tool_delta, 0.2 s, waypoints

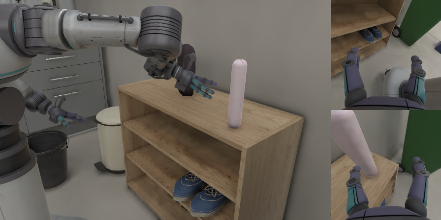R 126 214 667, 89 37 -26, -29 1 -96, 83, tips 0 -50 96, 8 49 97, -8 49 97. L -328 385 816, 88 42 -22, -15 -18 -97, 83, tips 0 50 96, 8 -49 97, -8 -49 97. Camera 978, -1 38 92, 100 2 0

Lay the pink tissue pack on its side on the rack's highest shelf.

R500500500t500500500i500500500m500500500 L483496508
